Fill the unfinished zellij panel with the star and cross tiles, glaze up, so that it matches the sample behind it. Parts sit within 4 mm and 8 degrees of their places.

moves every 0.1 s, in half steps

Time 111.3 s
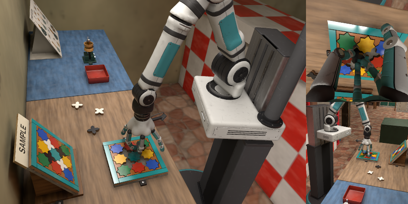C535 R507688437500600500457500410024t500479647i590471645m509517647r490517646l410471645e549535457

R500510503500494500500
R500516503500496500500
R500518500
R501516502
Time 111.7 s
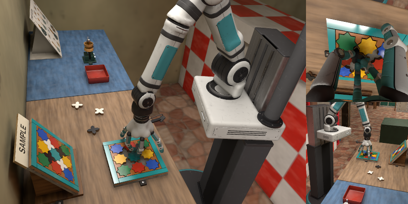C535 R506691437500600500460500409024t500479647i590471644m509517647r490517646l410471645e546537456

R503512503i501500500
R501506502t500504498i506498497m501496498r499498499l494498496
Rt500498499i513496492m505502499r495503500l487496492
Rt500493499i513496492m508506499r493506500l483495489
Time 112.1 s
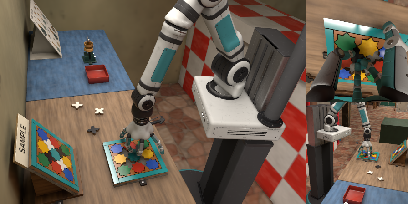C535 R506693437500600500460500409025t500478647i596469642m510517646r489517646l404469642e545538455

Rt500493499i513496491m507507500l484495489
Ri510496492l489496491
Ri508497493m502502501
R503498503
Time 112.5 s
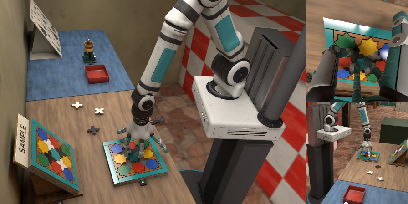C535 R506693437500600500460500409040t500472646i610464632m517523646r484522646l389464631e545538455

Rl497499497
Rt500500501
hold
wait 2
R501482502t500499500m500501500r499501500
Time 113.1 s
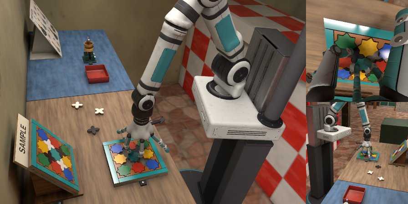C535 R507693437500600500460500409041t500471647i612463629m517523647r484523646l389464631e545538455

R500464503
R483456511
R463462524
R439478536
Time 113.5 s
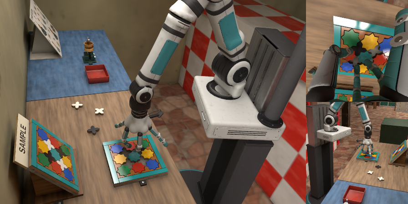C535 R503686439500600500460500409043t500470647i612463629m517524647r483523646l389464631e549534459

R423492545
R417498547500498500500
R415498548
R416498550
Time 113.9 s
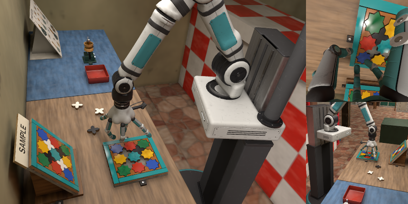C535 R485685449500600499460499408043t500470647i612463629m517524647r483523646l389464631e541538463

R418498549
R417498547
R417500547
R424510543
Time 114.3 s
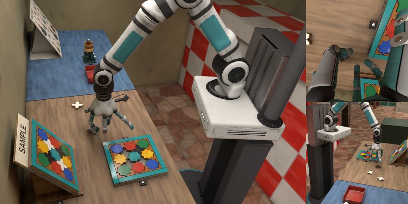C535 R467685459500600499460500408043t500470647i612463629m517524647r483523646l389464631e532544468

R436520539501498502500
R454520529
R470514517
R487506509
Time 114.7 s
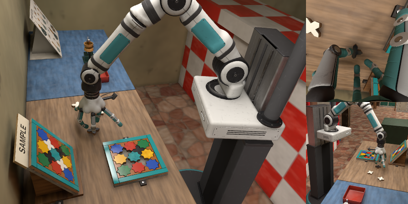C535 R456689465500600500461500408043t500470647i612463629m517524647r483524646l389464631e525551471

hold
hold
hold
R503516500
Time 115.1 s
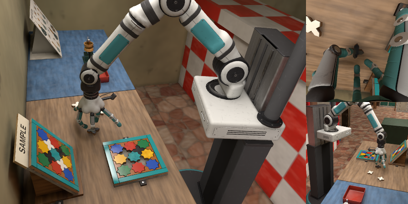C535 R455689465500600500461500408043t500470647i612463629m517524647r483524646l389464631e524552471

R503532500t500503500m499498500r501499500l498500498
R503534500t500506500m497495500r503496500
R503526500t500509500m495493500r505493500
R503514500t500510500m494491500r506492500
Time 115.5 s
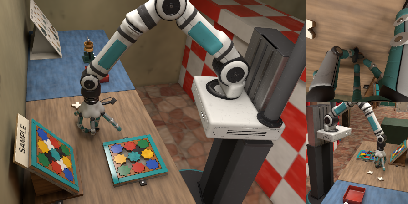C535 R455695465500600500461500408036t500475647i612463629m515521647r484522647l390464632e521555470

Rt500506500m496495500r506491500
R501502502t500507499m500500499r500500499
R501506502t500505497m497496497r502497498
Rt500508496i497501503m496494497r503495497l499499499
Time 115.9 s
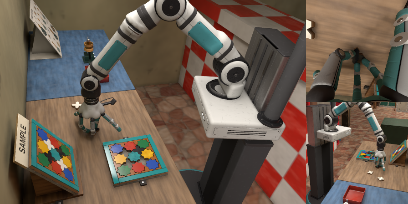C535 R455696465500600500461500408027t500480648i612463629m513519647r488518647l390465632e521556470

Rt500509495i495502505m495492496r504493496l503500502
Ri494502505m495491496r504493496l505501504
Rt500511495i494502505m494491496r504492496l506502505
R503504500i494502505r504492496l506502505
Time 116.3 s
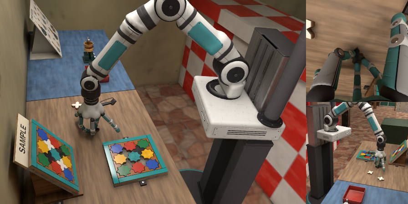C535 R455696465500600500461500408026t500480647i606465635m512518647r489518647l394465635e521556470

R503502500i494502505l506502505
R503500500i494502504m495491495
Ri494502504
R503494500
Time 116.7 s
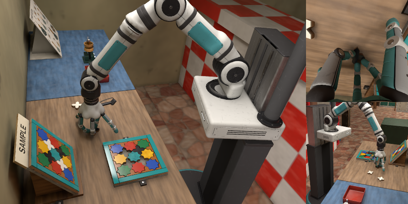C535 R455696465500600500461500408025t500480647i599468640m510518647r489517646l400467640e521556470

R503480500i495502503
R504464499
R518454484t500508496i496501502m498493497r502495498
R535452467500502500500i497501501
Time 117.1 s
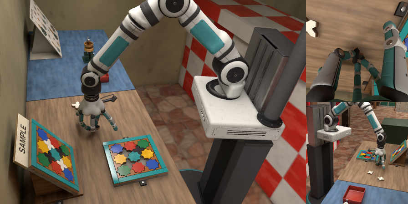C535 R457690463500600500461500408024t500480647i594470643m509518647r490517646l400467640e525551470

R553462448
R566478433i497501501
R573490425499502498500
R573496425
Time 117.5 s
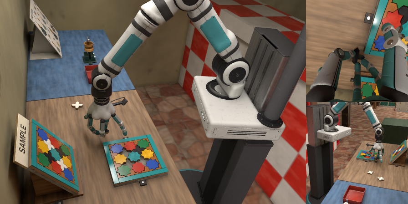C535 R468685452499600500460500408024t500480647i591470644m509518647r490517646l400467640e534544464

R573498425t500509496r502494497
R573498425500502500500t500510495i499500501m497492496
R573498425m497491496r503493496
R571500426
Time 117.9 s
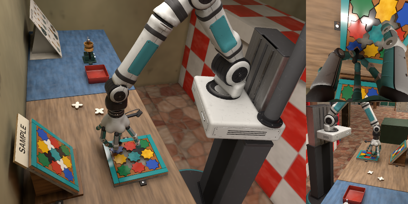C535 R485685433499600501459500409024t500480647i590471645m509518647r490517646l400467640e541540456

R566504433499502498500m498492496r502493497
R557510444i499500500m497491496r503493497
R542512459
R526512475t500509495m498492496r502494497
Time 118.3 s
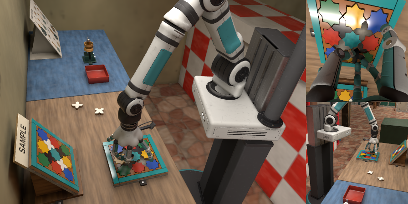C535 R497687420500600501458501409024t500480647i589471645m509518647r490517646l400467640e545539449

R514508488t500508496m498493497
Rr501495498
Ri501500500
hold
hold
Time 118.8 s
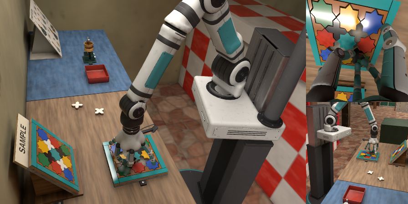C535 R498688419500600500458500409024t500479647i590471645m509518647r490517646l400467640e545540448

R501504502
R500510503498496501500
R500516503
R501516502
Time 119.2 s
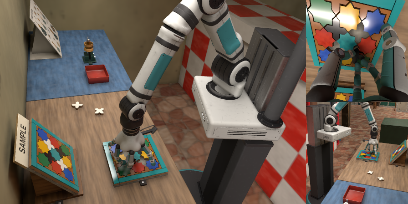C535 R498690419500600500459500409024t500479647i590471645m509518647r490517646l400467640e544541447

R501514502
R501512502i501500499m499494497l499500499
Rt500504497i506498496m501496498r499498498l496499497
Rt500497499i513496492m504502500r496502500l491497493
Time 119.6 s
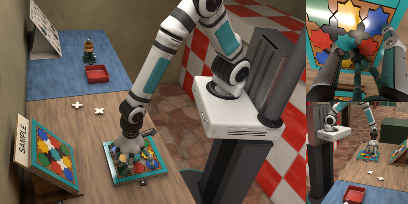C535 R498693419500600500459500409024t500479647i591470644m509518646r490517646l399467639e542543446

Rt500493499i521493486m507505500r493506500l489496491
Rt500492500m507506500r494506501l491497492
Ri510497492
Rt500498500m502502500
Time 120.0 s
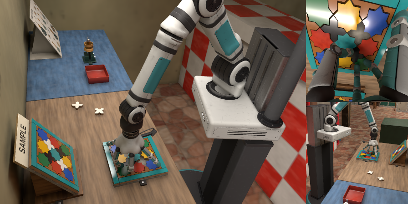C535 R498693419500600500459500409038t500472646i611464631m516522646r484522646l390464631e542543446

Rl497499497
Ri502499498
hold
hold
R503482503t500499500i501500499m500501500r499501500
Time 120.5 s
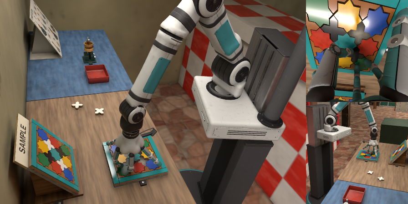C535 R498693419500600500459500409041t500471646i613463629m517523646r483523646l389464631e542543446

R500464506
R491458523500494500500
R479464547500486500500
R466478574500482500500i502499498
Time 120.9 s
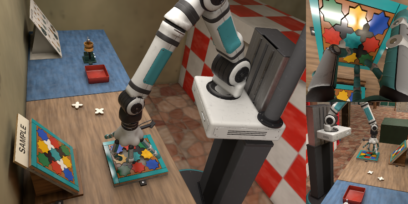C535 R496687422500600500462500407043t500470646i611464631m517524646r483524647l389464630e546538451

R456490590500482500500
R452498598502484499500
R452498601502484499500i500500499
R452498601501484502500
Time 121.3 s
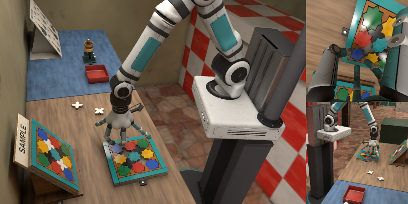C535 R485685443501600499476500403043t500470646i613463629m517524646r483524647l389464630e541539461

R451498600501482502500
R451498600501482502500
R452498601501484502500i500500501
R452498601501484502500
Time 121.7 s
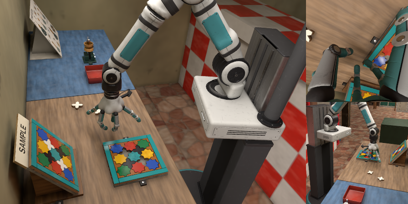C535 R475685465500600499489499401043t500470646i613463629m517524646r483524647l389464630e536541471

R451498600501482502500i500500501
R452500598501482502500
R452500598501484502500
R457510592502484499500i501500499
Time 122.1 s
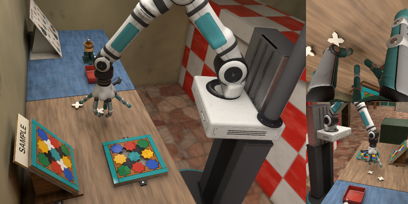C535 R464685486500600499502499400043t500470646i612464630m517524646r483524647l389463630e531545481

R464520578502484499500
R474522556501486502500
R484514534501488502500i502499498
R493506516501492502500
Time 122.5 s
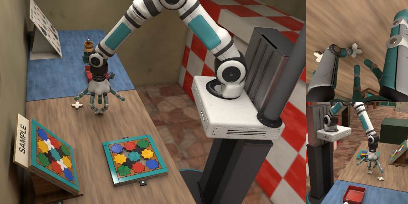C535 R457689499500600500513500401043t500470646i611464631m517524646r483524647l389463630e526551487

hold
Ri501500499
R503498500
R503502500
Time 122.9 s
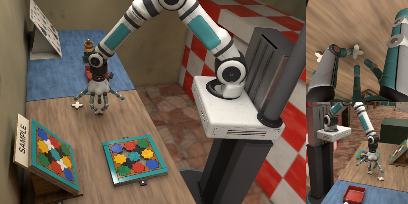C535 R457689499500600500514500401043t500470646i612464630m517524646r483524647l389463630e525552487

R503514500
R504528499t500501500m500499500r501499500l499500499
R503530500t500504500m498496500r503496500
R503524500t500508500m496494500r505493500
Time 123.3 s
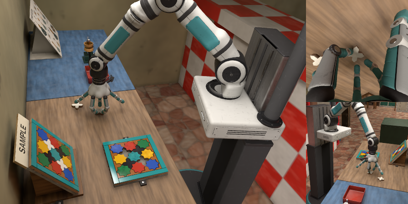C535 R457694499500600500514500401040t500472646i611464631m517523646r483523647l389464631e523554488

R503512500t500510500m494492500r506491500
R503504500t500511500m493491500r507491500
R503500500t500502499i501500499m499498499r502498499
R503504500t500504497i499500501m498497497r502496497l500500499
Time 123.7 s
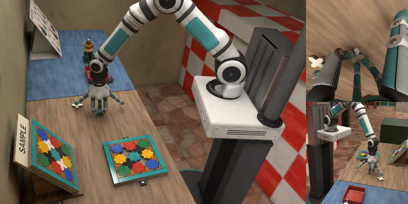C535 R457696499500600500514500401026t500479648i611464631m512518648r488517648l390464632e522555488

Rt500505496i496501503m498496496r502496496l503501503
Rt500506496i494502505r503495496l505502504
Rt500507496i494502505m497494497l505502504
Ri494502505r503494497l505502504
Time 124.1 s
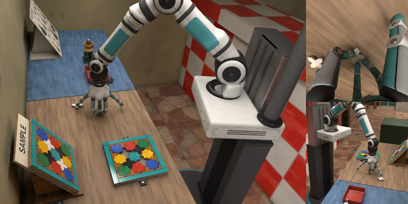C535 R457696499500600500514500401026t500479646i606466636m512518646r489517646l395466636e522555488

Ri494502505l506502504
R504498502
R504492502l504501503
R501478502t500506498m498495498r502495498l505502503
